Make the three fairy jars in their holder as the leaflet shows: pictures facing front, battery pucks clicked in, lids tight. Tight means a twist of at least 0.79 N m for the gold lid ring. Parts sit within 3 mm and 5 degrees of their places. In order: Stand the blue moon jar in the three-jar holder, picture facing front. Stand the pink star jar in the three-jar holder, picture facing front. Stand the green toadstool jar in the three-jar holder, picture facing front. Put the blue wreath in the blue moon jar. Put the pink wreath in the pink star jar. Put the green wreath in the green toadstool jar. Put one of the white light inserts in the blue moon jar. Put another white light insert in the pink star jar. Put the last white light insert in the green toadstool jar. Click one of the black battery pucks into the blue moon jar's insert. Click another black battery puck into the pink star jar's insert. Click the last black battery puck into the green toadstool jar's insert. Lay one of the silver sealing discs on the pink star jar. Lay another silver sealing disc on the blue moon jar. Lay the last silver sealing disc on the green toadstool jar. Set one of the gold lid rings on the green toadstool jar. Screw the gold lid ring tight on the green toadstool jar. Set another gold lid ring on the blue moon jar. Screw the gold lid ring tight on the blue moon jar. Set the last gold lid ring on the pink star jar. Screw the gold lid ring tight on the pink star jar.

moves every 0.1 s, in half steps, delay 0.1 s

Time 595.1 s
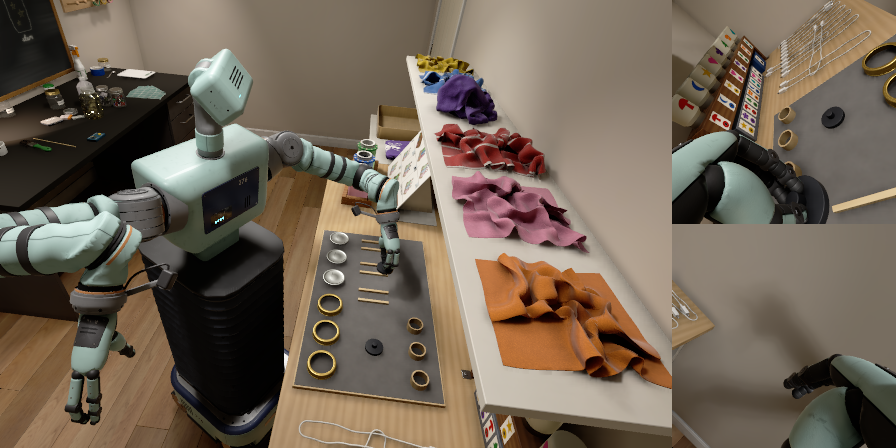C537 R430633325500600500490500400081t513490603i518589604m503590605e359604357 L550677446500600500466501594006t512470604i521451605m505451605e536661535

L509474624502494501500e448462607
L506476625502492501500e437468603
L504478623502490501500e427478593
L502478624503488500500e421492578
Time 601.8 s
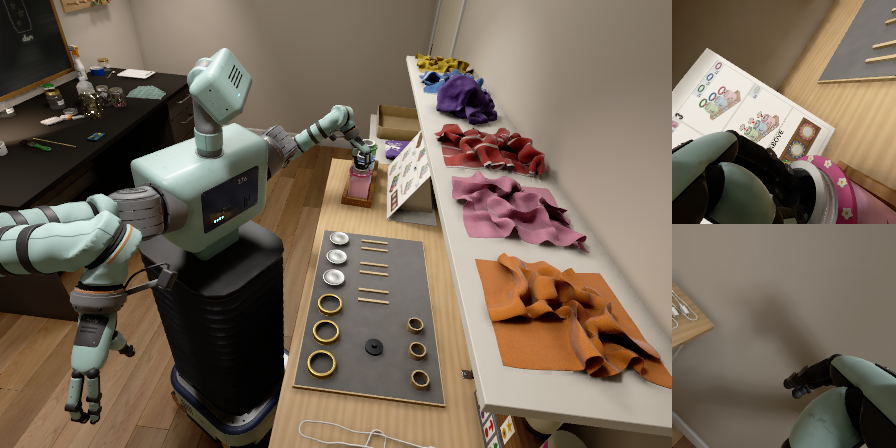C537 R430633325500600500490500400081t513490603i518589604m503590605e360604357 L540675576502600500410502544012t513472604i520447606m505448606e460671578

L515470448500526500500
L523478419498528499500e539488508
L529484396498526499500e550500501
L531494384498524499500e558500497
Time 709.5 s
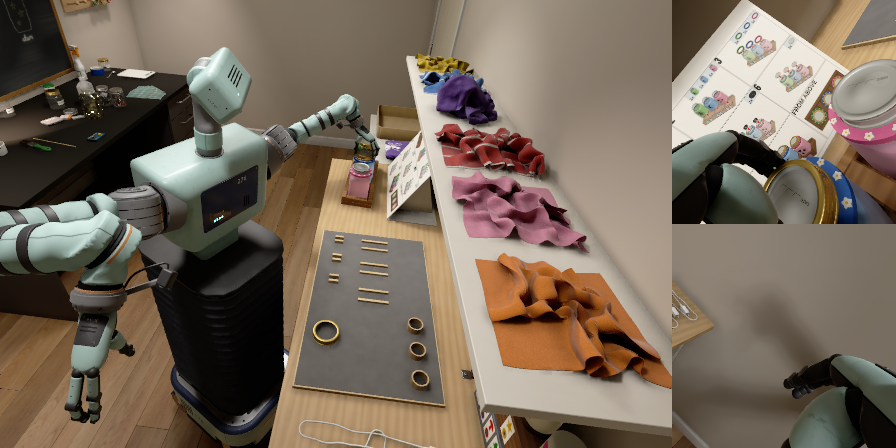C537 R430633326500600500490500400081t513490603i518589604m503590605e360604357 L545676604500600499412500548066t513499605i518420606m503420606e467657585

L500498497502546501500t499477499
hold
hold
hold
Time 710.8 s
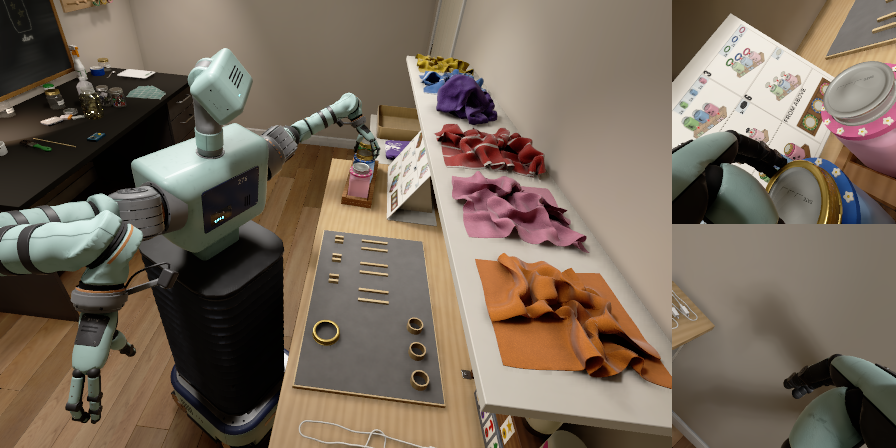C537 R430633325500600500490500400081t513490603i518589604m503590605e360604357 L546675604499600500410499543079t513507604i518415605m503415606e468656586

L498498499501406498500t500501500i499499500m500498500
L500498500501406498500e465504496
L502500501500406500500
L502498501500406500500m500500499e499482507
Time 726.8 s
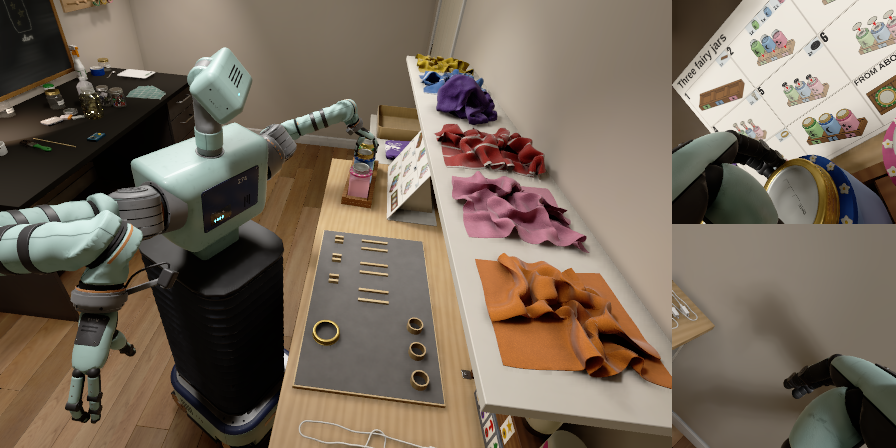C537 R430633326500600500490500400081t513490603i518589604m503590605e359603357 L546675605500600500403500477065t513500605i519422605m504422605e456655585

L499502502
L498502499
L498502499
L498502499
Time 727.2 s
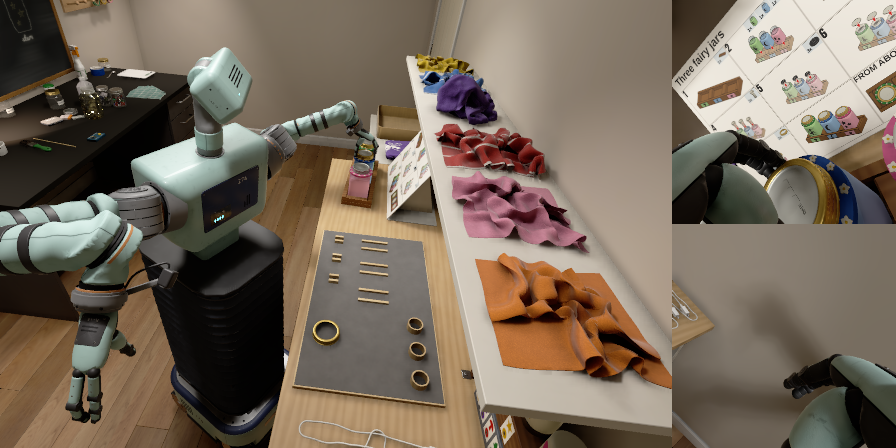C537 R430633326500600500490500400081t513490603i518589604m503590605e359603357 L546677605500600500403500477065t513500605i519422605m504422605e456656585

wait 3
Lt501481500i499512500m500507500
Lt499500500i500500501m500500501
Lt500501500i500499500m500499500
Lt500501500i500499500m500499500
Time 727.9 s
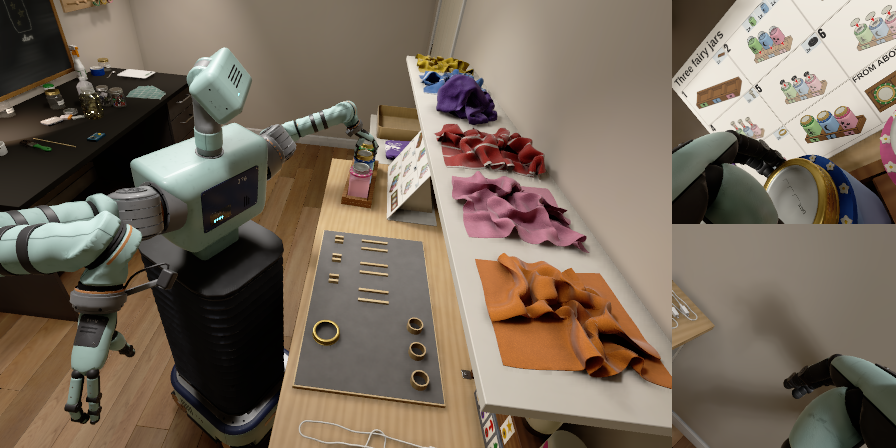C537 R430633325500600500490500400081t513490603i518589604m503590605e359603357 L546677605500600500403500477068t513501605i519420606m503420605e456656585

Lt500501501i500499500m500498500
Lt500502500i500498500m500497500
Lt500507499i500491499m500490500
Lt500508498i499492499m500488500
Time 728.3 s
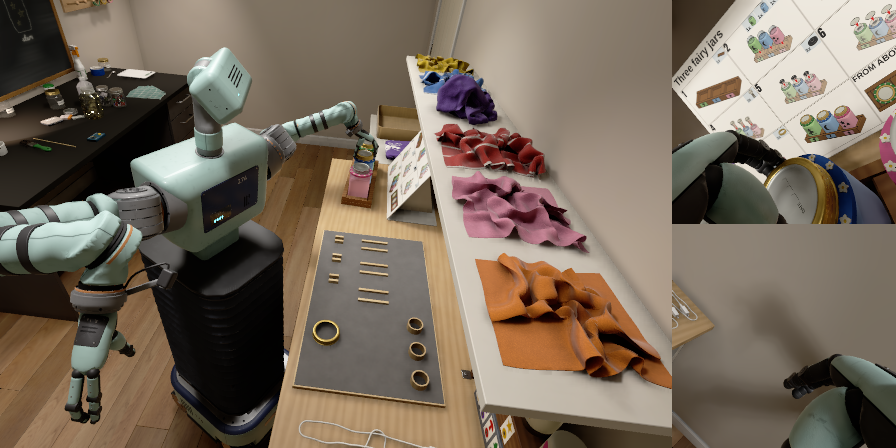C537 R430633325500600500490500400081t513490603i518589604m503590605e359603357 L546677605500600500403500477073t513504605i519418606m503418605e456656585

Lt500506498m500489499
Lm500498499
Lm500502500
hold
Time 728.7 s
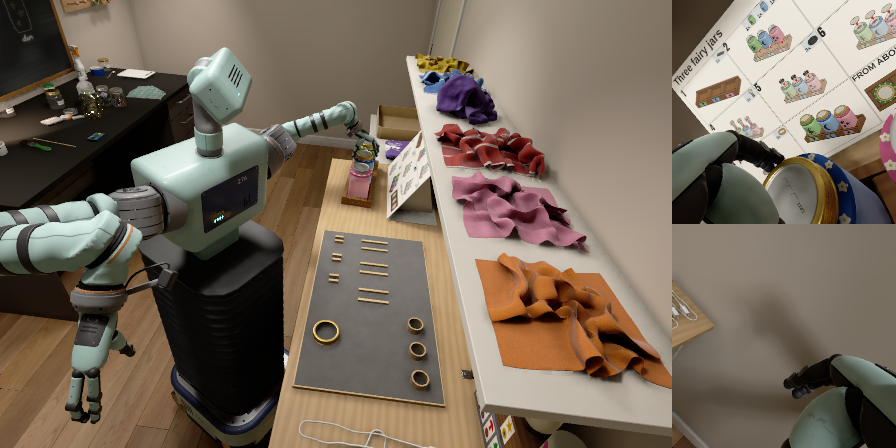C537 R430633325500600500490500400081t513490603i518589604m503590605e359603357 L546677605500600500403500477081t513510603i518411604m503409605e456656585

hold
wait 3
L500486500
L498466499500502500500
L499460492500514500500
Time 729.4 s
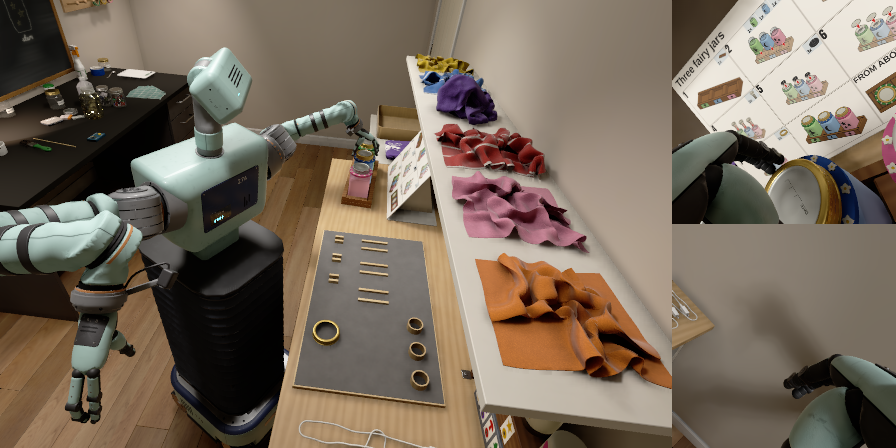C537 R430633325500600500490500400081t513490603i518589604m503590605e359603357 L546675605500600500403500478081t513511603i518411604m503410605e456655585

L503468477500530503500
L508476451499542504500
L516484416499550504500e525494504
L519490392499550504500
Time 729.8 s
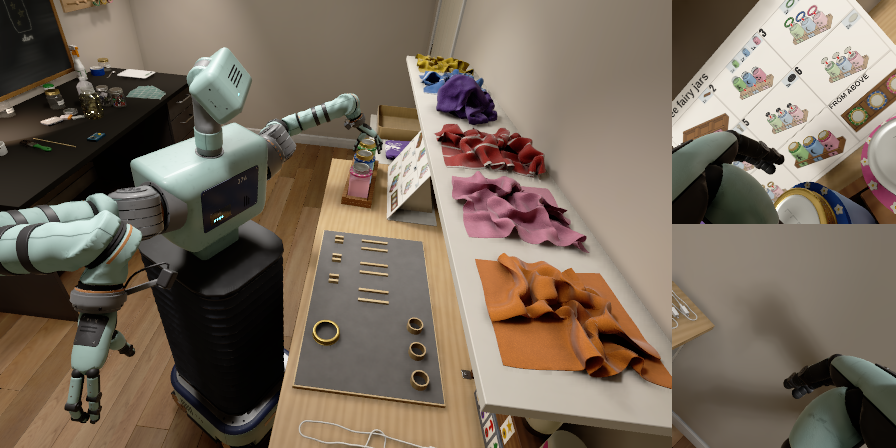C537 R430633325500600500490500400081t513490603i518589604m503590605e359603357 L547669597498600500400498503081t513511603i518411604m503410605e457650587

L520496381500546503500
L518502374500542503500
L518506374500540503500
L517510376499538502500e548508497
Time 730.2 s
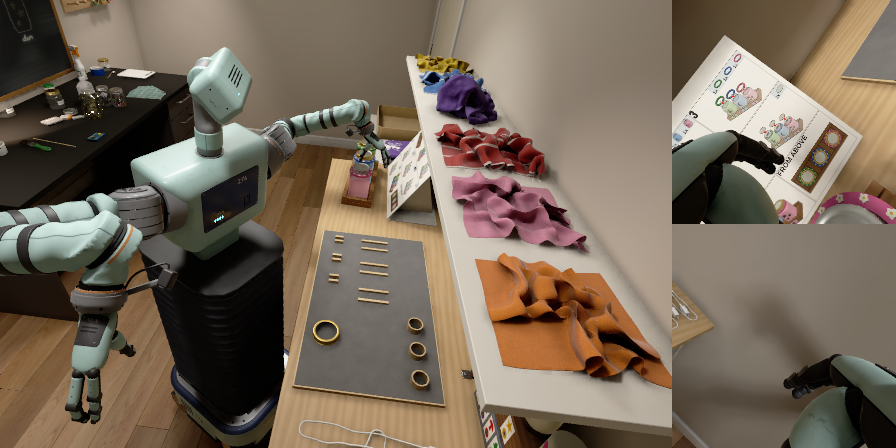C537 R430633325500600500490500400081t513490603i518589604m503590605e359603357 L551669570495600503407495536081t513511603i518411604m503410605e464649588

L514514376499534502500
L512516375499532502500
L510518375497532500500
L508520377497530500500
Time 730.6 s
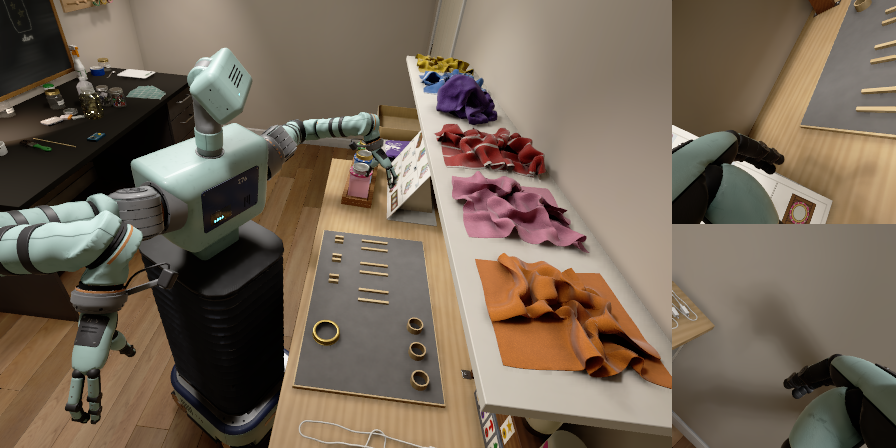C537 R430633325500600500490500400081t513490603i518589604m503590605e360604357 L555673543495600504420493559081t513511603i518411604m503410605e475649587

L506522377498526499500e570506482
L501524376498524499500e575506476
L500524375497522498500
L496524377496520499500
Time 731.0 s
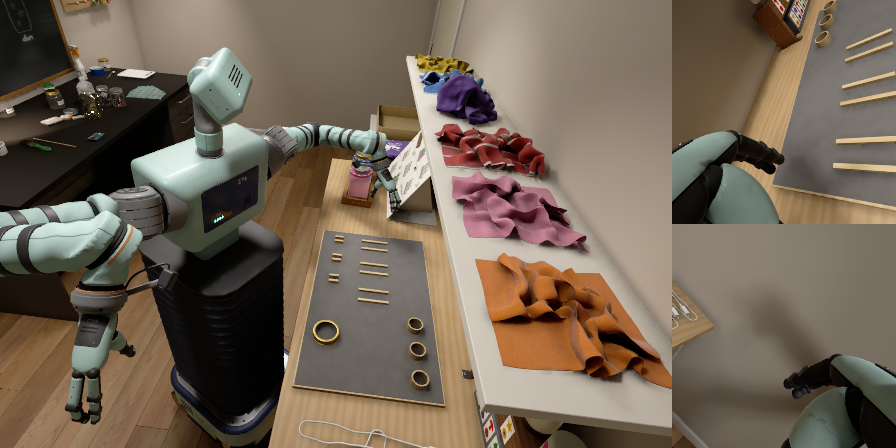C537 R430633325500600500490500400081t513490603i518589604m503590605e359603357 L556679516496600505433493574081t513511603i518411604m503410605e491649583

L490524377496518499500
L484524378497514498500e584496452
L479522379497510498500e582516438
L473522382496506499500e576532430
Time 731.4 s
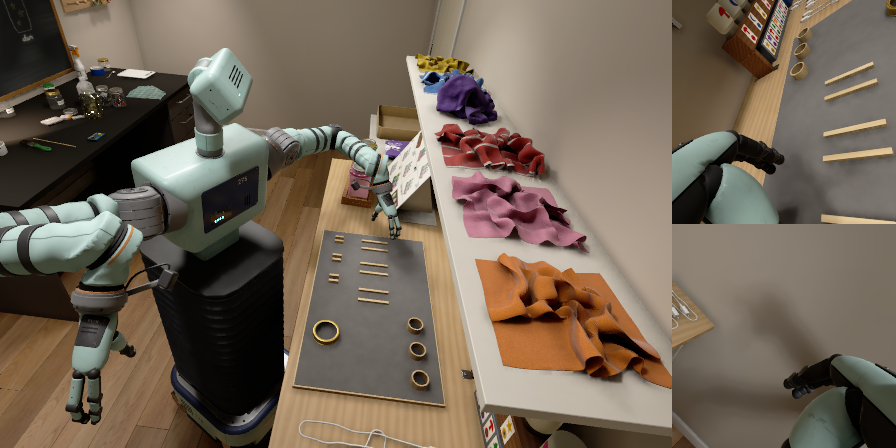C537 R431633325500600500490500400081t513490603i518589604m503590605e360604357 L554685489497600505442494581081t513511603i518411604m503410605e510646575

L466520382e569550419
L462520381496500499500e561566403
L456518381495496496500e550570392
L449516383497492498500e541570384
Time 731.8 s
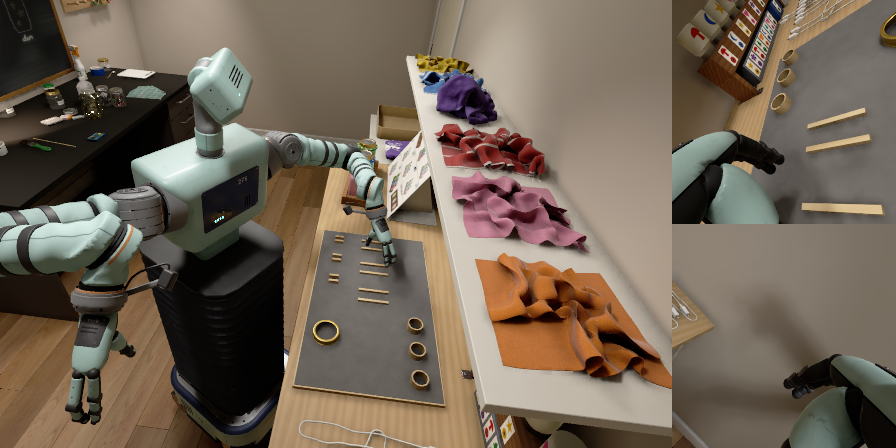C537 R431633325500600500490500400081t513490603i518589604m503590605e359603357 L547691463498600504443495582081t513511603i518411604m503410605e526656556

L444516387496490499500
L440514389496488499500
L436512394497484498500
L431512397497482498500
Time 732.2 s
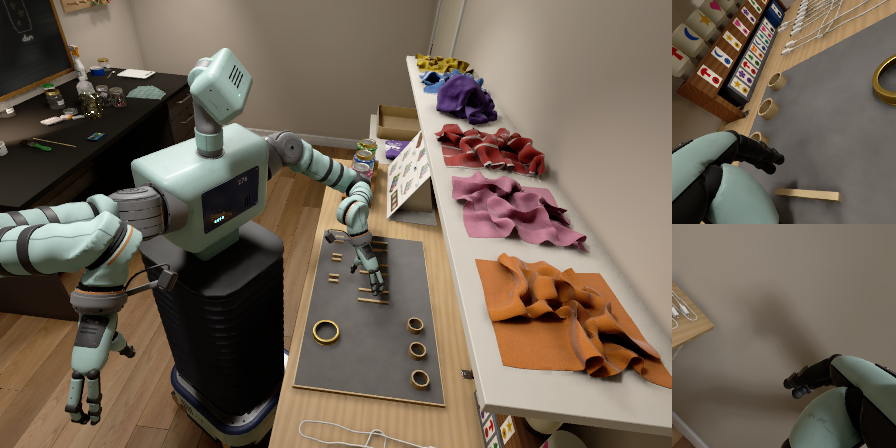C537 R430633325500600500490500400081t513490603i518589604m503590605e359604357 L535695438498600502436497577081t513511603i518411604m503410605e533670529

L429510400496480499500e473542366
L426508403496478499500
L425508410498478499500
L435506428498480499500
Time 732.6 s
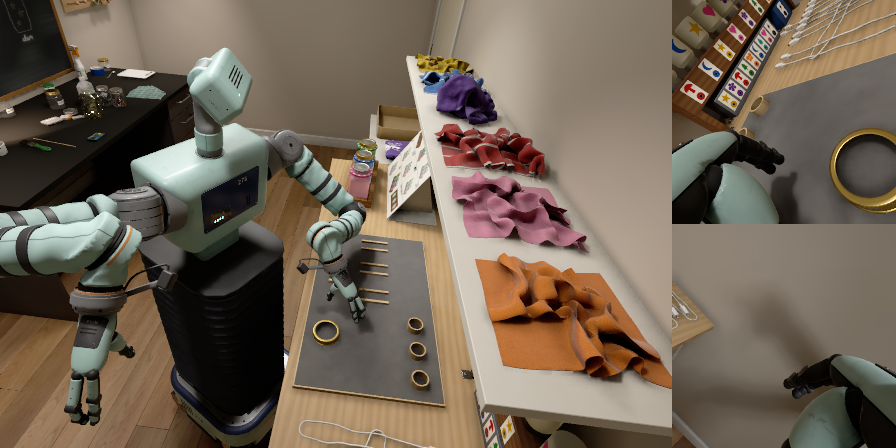C537 R430633325500600500490500400081t513490603i518589604m503590605e359603357 L519698415499600501424499565081t513511603i518411604m503410605e528679500

L453502450498486499500
L474500475498492499500
L491498493
hold
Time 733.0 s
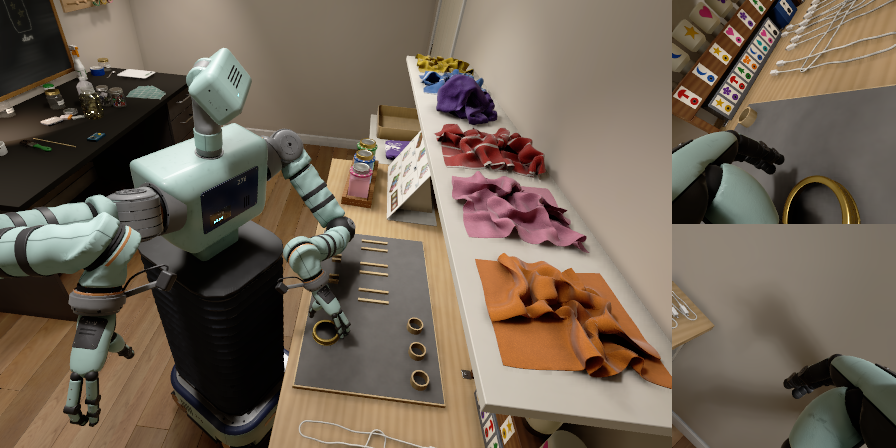C537 R430633325500600500490500400081t513490603i518589604m503590605e359603357 L510699405500600501418500558081t513511603i518411604m503410605e519682483

L499498504
hold
hold
hold
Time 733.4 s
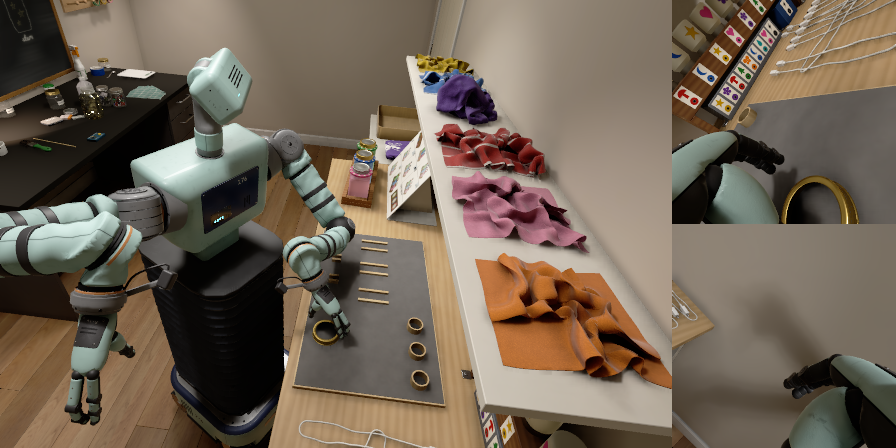C537 R430633325500600500490500400081t513490603i518589604m503590605e359603357 L510699405500600500419500558081t513511603i518411604m503410605e519682483

L501496506
hold
hold
hold
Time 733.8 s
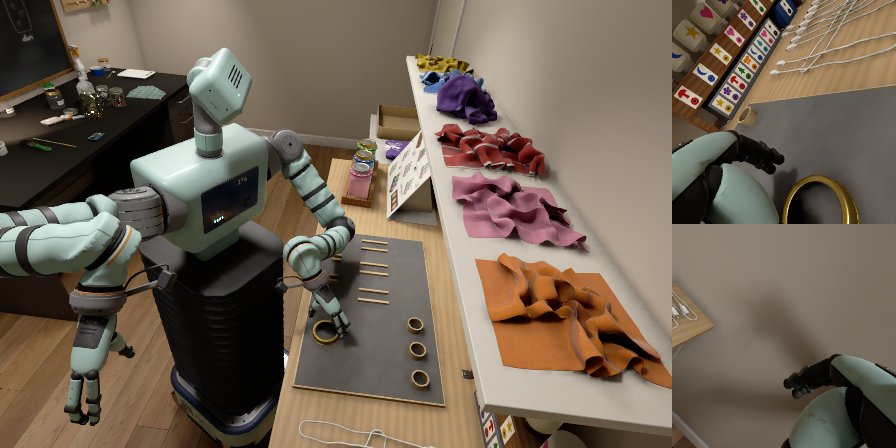C537 R430633325500600500490500400081t513490603i518589604m503590605e359603357 L510699406500600500419500558081t513511603i518411604m503410605e519682483

hold
L499516504
L497532508
L498534506
L499526504
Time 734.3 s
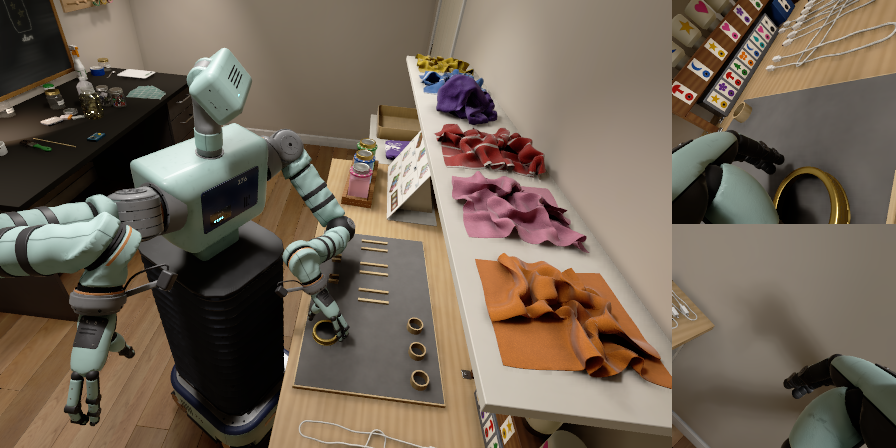C537 R430633325500600500490500400081t513490603i518589604m503590605e359603357 L510704406500600501419500558081t513511603i518411604m503410605e519683485

L500514503
hold
hold
hold
hold
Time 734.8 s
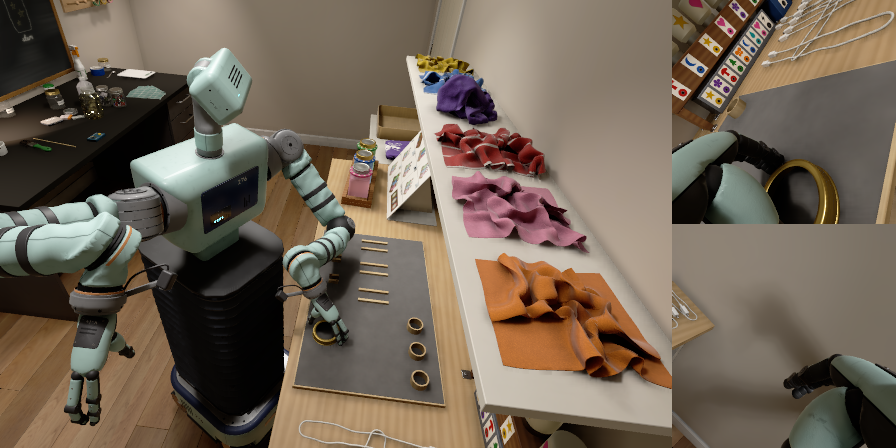C537 R430633325500600500490500400081t513490603i518589604m503590605e359603357 L510707406500600500419500558081t513511603i518411604m503410605e519683486

Lt499498501i500502501m500501500
Lt499488502i500509501m500507500
Lt499483501i500514501m500512500
Li500512500m500512500
Lt500496500i500504500m500512500
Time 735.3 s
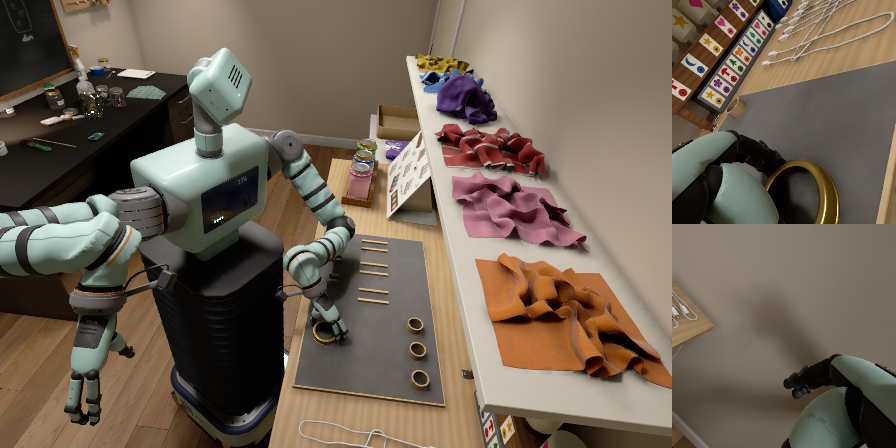C537 R430633325500600500490500400081t513490603i518589604m503590605e359603357 L510707406500600500419500558069t512500605i518420605m503418605e519683486

Li500502501m500499500
Lt500492501i499506501m501500500
Lt500484501i499509501m500501500
Lt501484501m500503500
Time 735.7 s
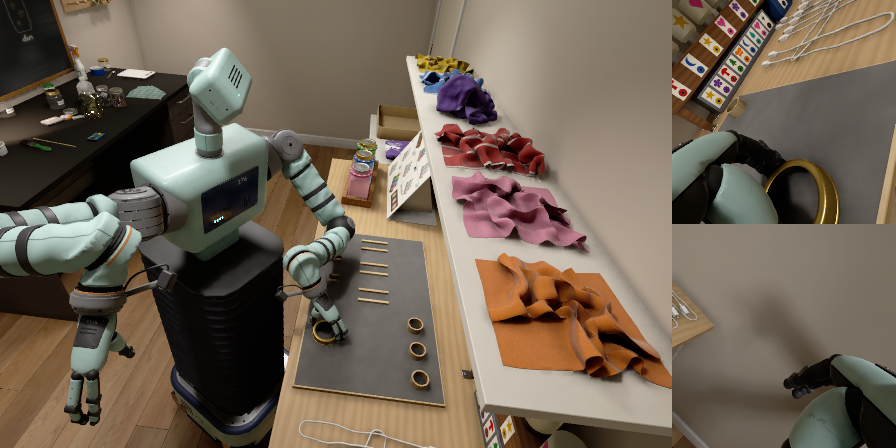C537 R430633325500600500490500400081t513490603i518589604m503590605e359603357 L510707406500600500419500558068t512500604i518420605m504419605e519683486

L502486504500498500500i500511501m500505500e504496495
L502470507498494499500e501496493
L517460521498488499500
L539454541498482499500
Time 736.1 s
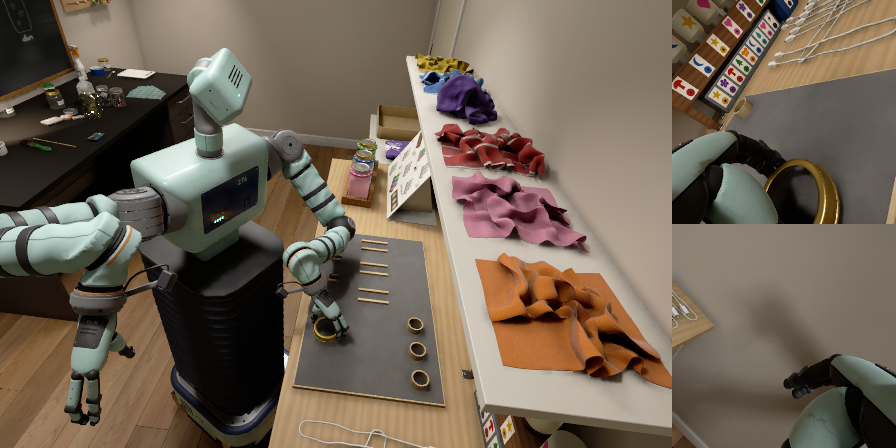C537 R430633325500600500490500400081t513490603i518589604m503590605e359604357 L511703407501600500417501555067t512499605i518420605m503420605e519683486

L558454562498480499500
L572456577501480498500e512508550
L578462585501480498500
L580466589501482498500
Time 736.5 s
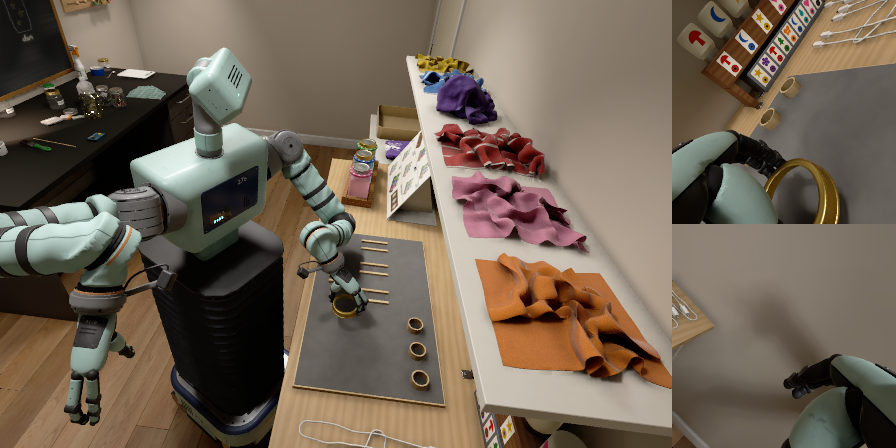C537 R430633325500600500490500400081t513490603i518589604m503590605e359603357 L524694421501600499410501543067t513499605i518420605m503420605e520685493

L580470592501484498500
L576474594501484498500e538472584
L574476597501484498500e559438606
L573478598500484500500e545436607
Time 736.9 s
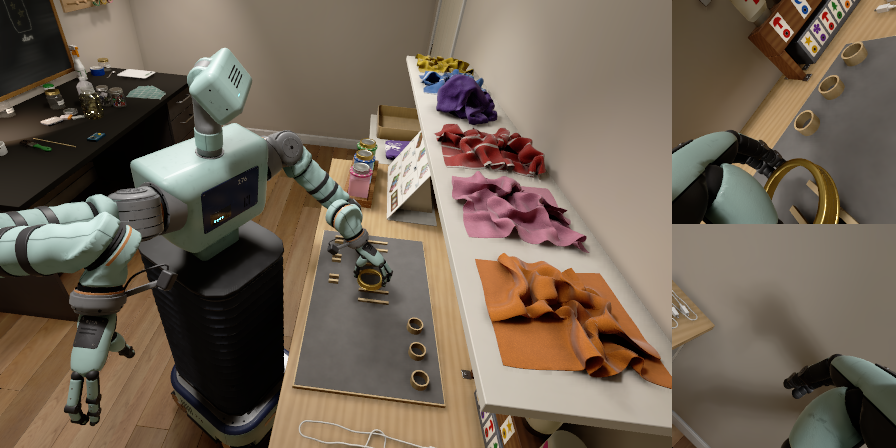C537 R430633325500600500490500400081t513490603i518589604m503590605e359603357 L542688441502600499405502531067t513499605i518420605m503420605e525683510

L569478600500482500500e514458598
L562478602501482498500e494472592
L557478606501484498500e483474589
L551480609502482501500e477476587
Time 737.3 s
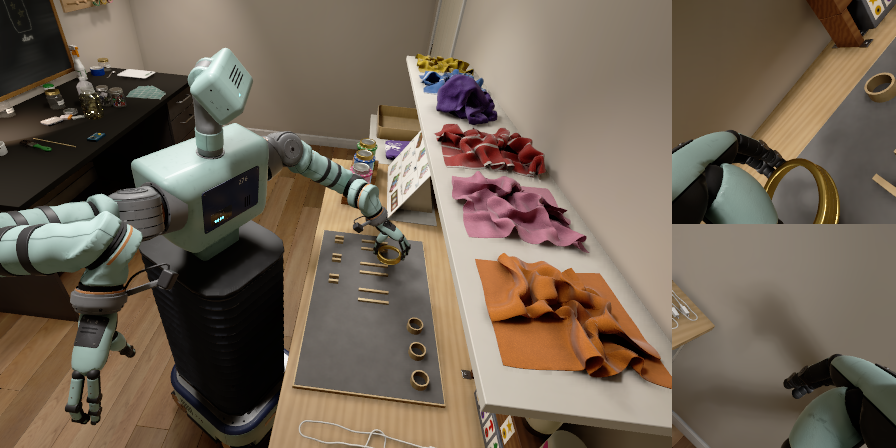C537 R430633325500600500490500400081t513490603i518589604m503590605e359604357 L557683463502600499402502519067t513499605i518420605m503420605e530672533

L544478612502480501500e471476582
L538478614501480498500e464476578
L531476616501478498500e459476575
L522476617502476501500e457478568
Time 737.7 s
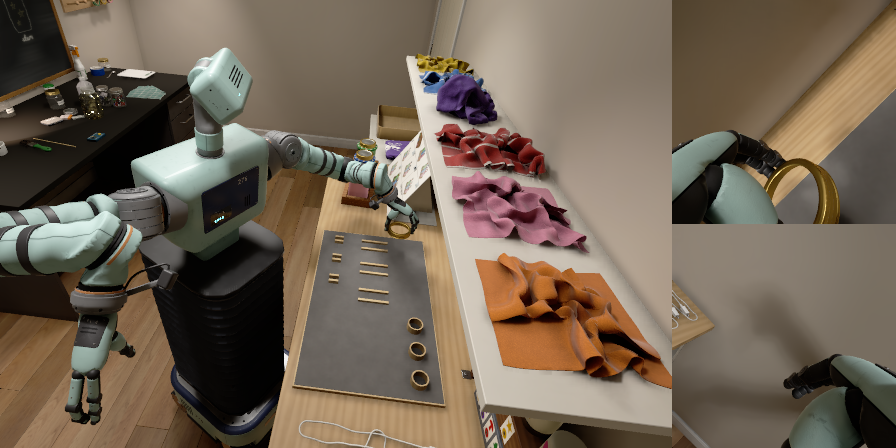C537 R430633325500600500490500400081t513490603i518589604m503590605e359603357 L566679488502600499400502504067t513499605i518420605m503420605e523667552

L514474618503472500500e452480564
L504474618501468498500e448482559
L493474619500466500500e443486552
L487476620502464501500e443482549
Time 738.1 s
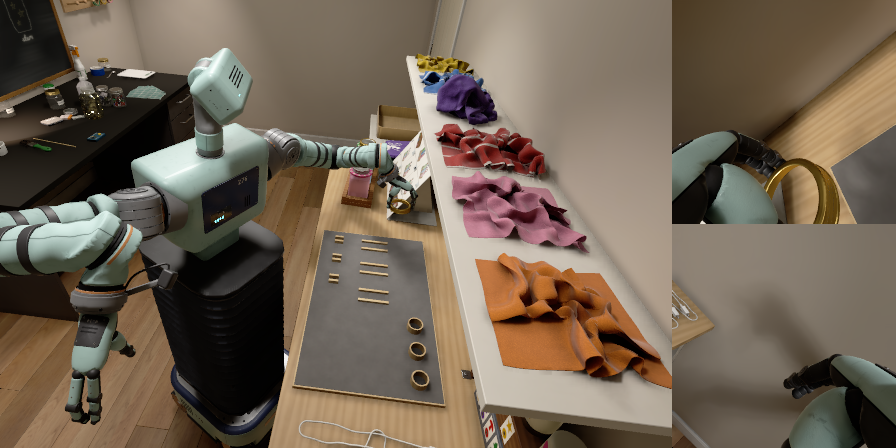C537 R430633325500600500490500400081t513490603i518589604m503590605e359604357 L568673514502600499402502483067t513499605i518420605m503420605e512663567

L478476618502462501500e441482545
L468478618502460501500e437486542
L461482617502458501500e435482538
L455486615503456502500
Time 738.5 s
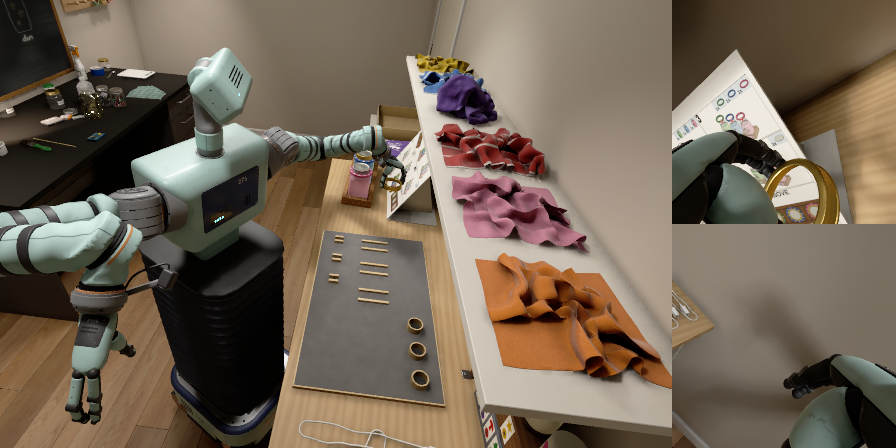C537 R430633325500600500490500400081t513490603i518589604m503590605e359604357 L563668539501600499410501456067t513499605i518420605m503420605e498660577

L446492610503454502500e418466542
L438500607502452501500e410470536
L433508600502454501500e414488521
L434514590502456501500e420500511
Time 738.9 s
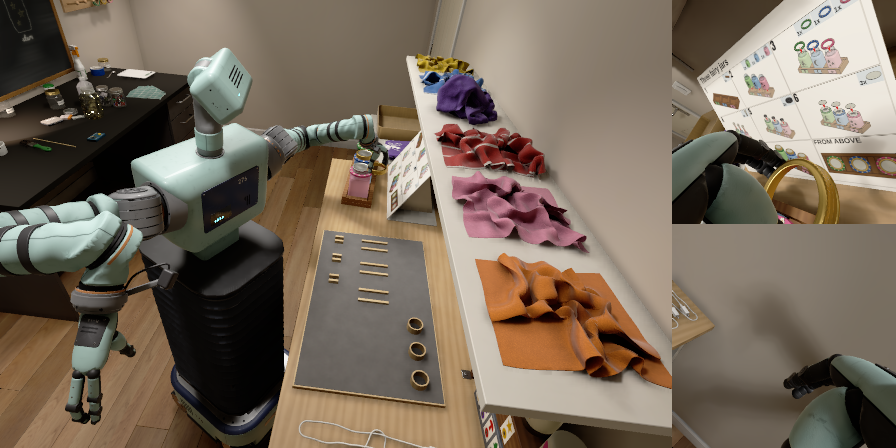C537 R430633325500600500490500400081t513490603i518589604m503590605e360604357 L551667563501600500430500428067t513499605i518420605m503420605e481654585

L444516571502464501500
L460516547500476503500
L476512527500486503500
hold
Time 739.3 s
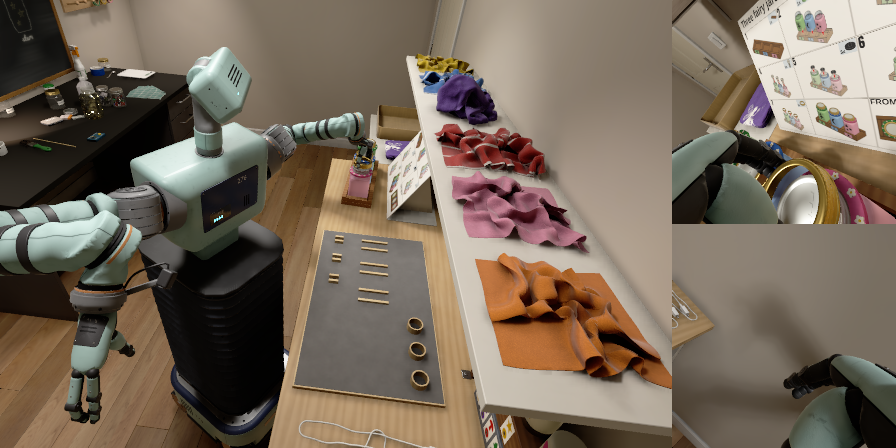C537 R430633325500600500490500400081t513490603i518589604m503590605e359603357 L541670576500600500448500415067t513499605i518420605m503420605e467655586

hold
hold
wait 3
L498498499
hold
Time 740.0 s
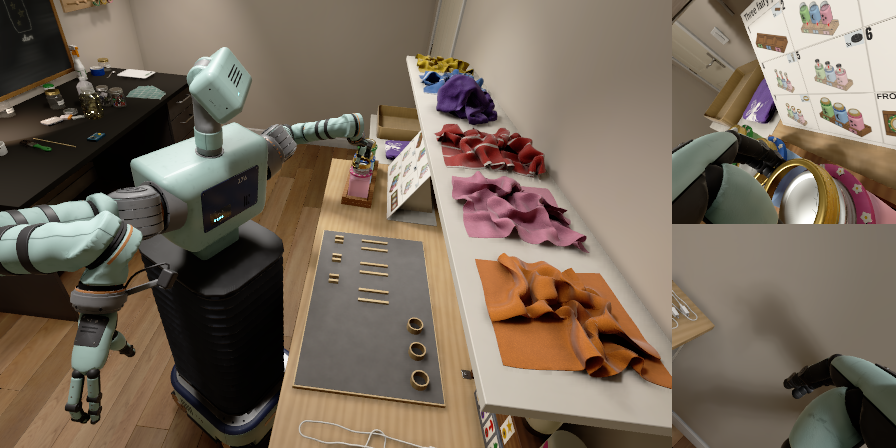C537 R430633325500600500490500400081t513490603i518589604m503590605e359603357 L540671577500600500449500414067t513499605i518420605m503420605e466654586

hold
hold
L500500497
L499502494
L498504496
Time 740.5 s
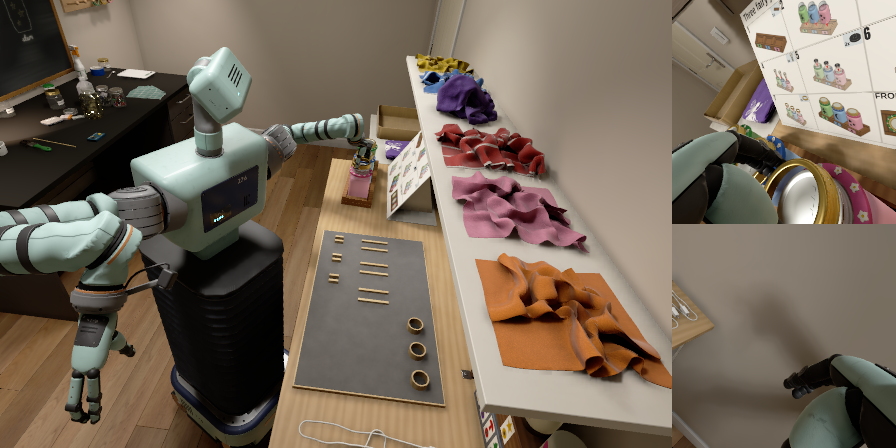C537 R430633325500600500490500400081t513490603i518589604m503590605e359603357 L540671576500600500449500414067t513499605i518420605m503420605e466654586

L498506499
L500506500
L500504500
L499506502
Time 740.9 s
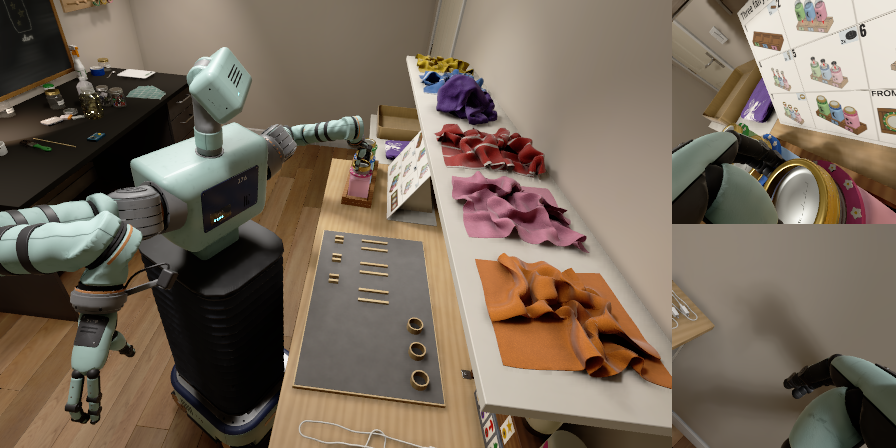C537 R430633325500600500490500400081t513490603i518589604m503590605e359603357 L540673576500600500449500414067t513499605i518420605m503420605e465655586

L499506502
L500506500e502516494
L500504500
L499502502
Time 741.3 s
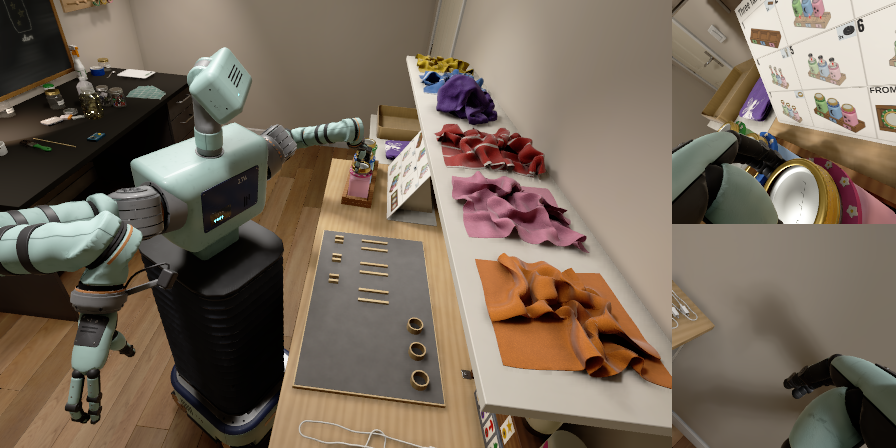C537 R430633325500600500490500400081t513490603i518589604m503590605e359603357 L540675576500600500449500414067t513499605i518420605m503420605e465658585

L499500502
hold
hold
L500500500500522500500t501482500i499513500
L502500501500548500500t501477499i499516500m501507500
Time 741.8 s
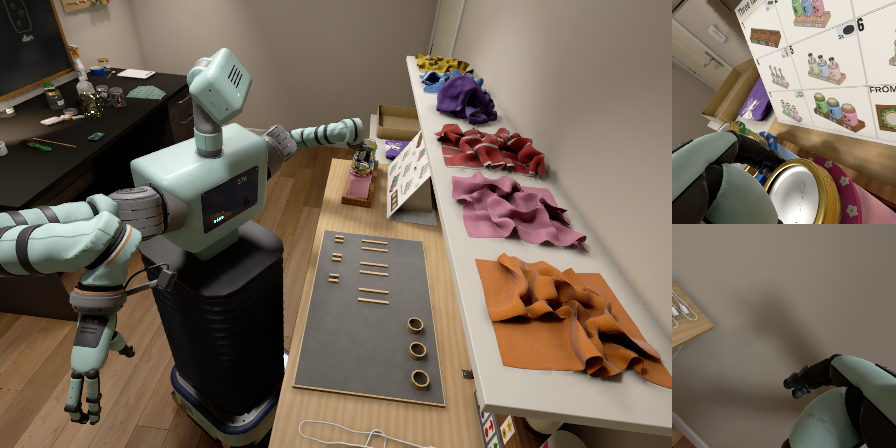C537 R430633325500600500490500400081t513490603i518589604m503590605e360604357 L540675576500600500449500414067t513500605i518420605m503420605e465659584

L502502501500572500500t501476499
L500502500500588500500e487580446
L499502502500596500500
L500502503500598500500i499517501e503532474
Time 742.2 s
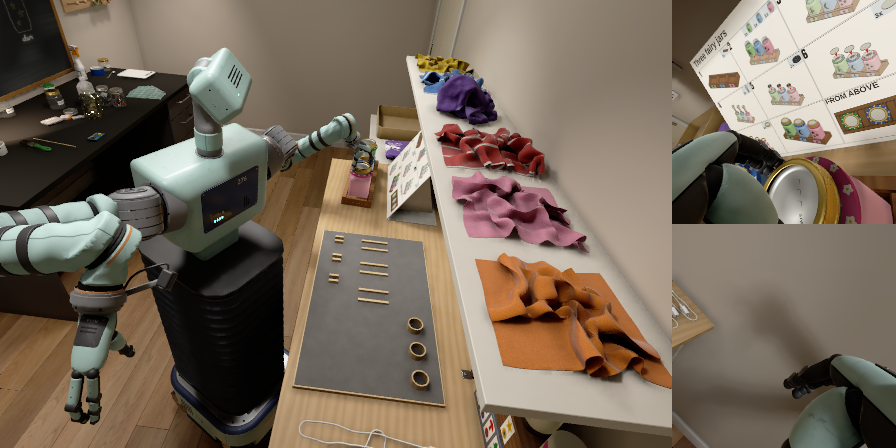C537 R430633325500600500490500400081t513490603i518589604m503590605e360604357 L540675576499600500414500449066t513499605i518421605m504420605e463675575

L500502503501598498500t500477499
L499502502500596500500e515498504
L499502502500596500500
L499502502498598499500e524470524
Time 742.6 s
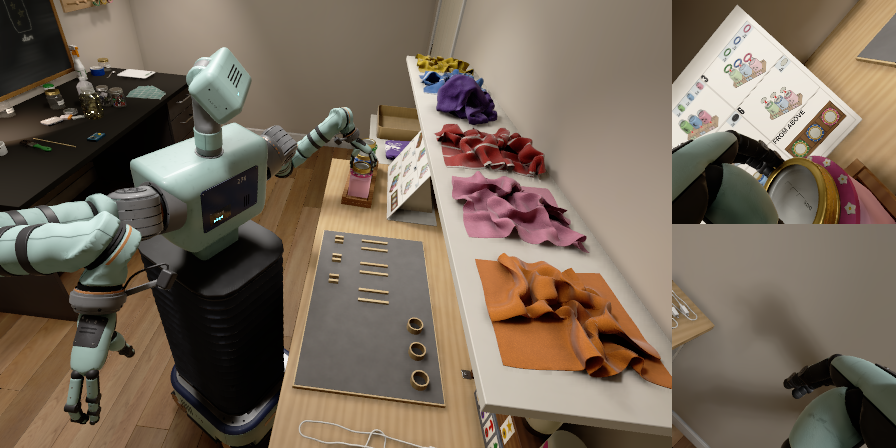C537 R430633325500600500490500400081t513490603i518589604m503590605e359603357 L540675576500600501402500520066t514499605i517420605m504420605e464678573

L499502502500598500500
L499500502500594500500e532452530
L499500502500580500500
L499500502500560500500e515450527
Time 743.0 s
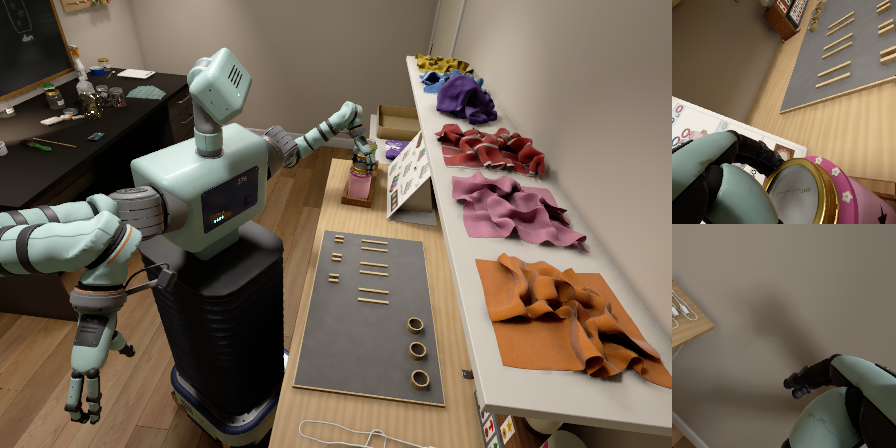C537 R430633325500600500490500400081t513490603i518589604m503590605e359604357 L540675576501600500441500580066t513499605i517420605m504420605e470670579

L499500502500532500500
Lt499477499i500517500
hold
hold
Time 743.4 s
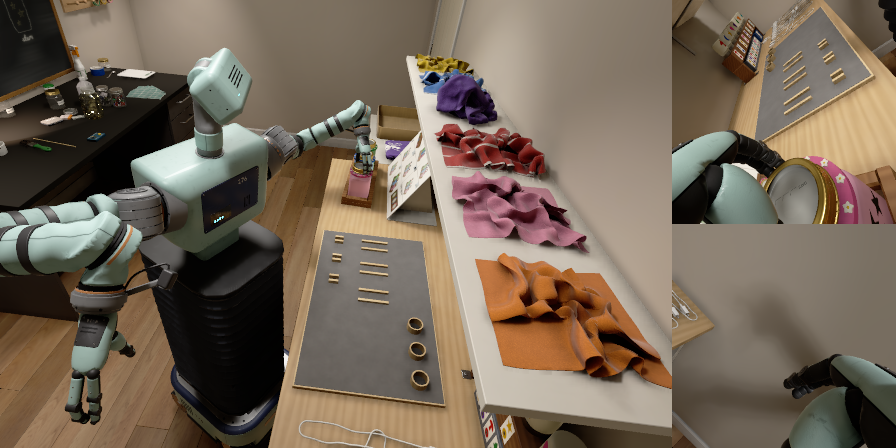C537 R430633325500600500490500400081t513490603i518589604m503590605e360604357 L540676576501600500465500594066t513499605i517420605m504420605e472663582

Lt500483500i500512501m500505500
L499498502t500495500i500503500m500501500
L499496502t500501500i500499500m500499500
L500494500500498500500t500502500i499499500m500499500
L498494499500478500500t500502500i499499500m500498500
L498496499500454500500t500502500i500498500m500498500
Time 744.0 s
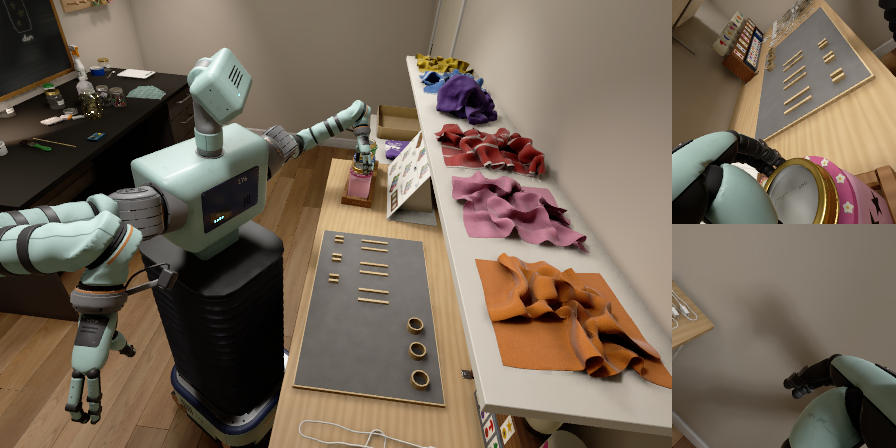C537 R430633325500600500490500400081t513490603i518589604m503590605e360604357 L540675576501600500464500593070t512501604i518418605m504418605e472663583

L500498500500432500500t501506500i500495500m500494500
L500498500500414500500t501506499i500494499m500495500e465546473
L500496500500406500500i500497500
L500496500500404500500e469534475
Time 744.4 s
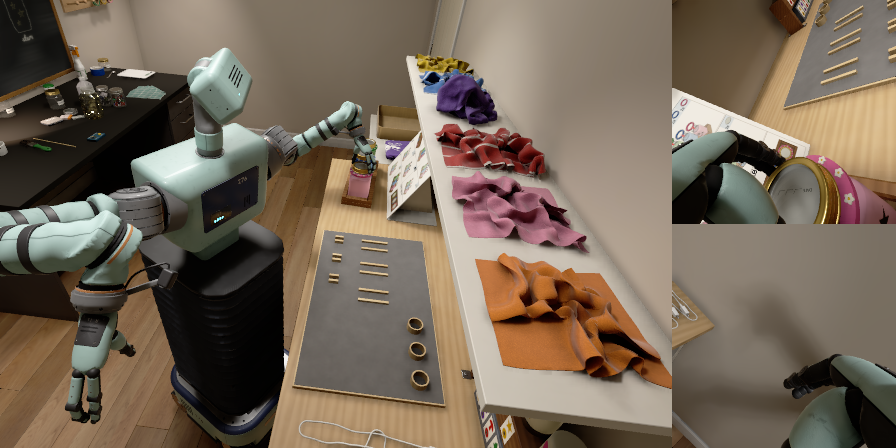C537 R430633325500600500490500400081t513490603i518589604m503590605e359603357 L540675576500600501424500565080t513506604i518413605m504414605e466670579

L500498500500406500500
L500498500498406499500t500501500e480512489
L500498500500406500500
L502500501500406500500e495476516
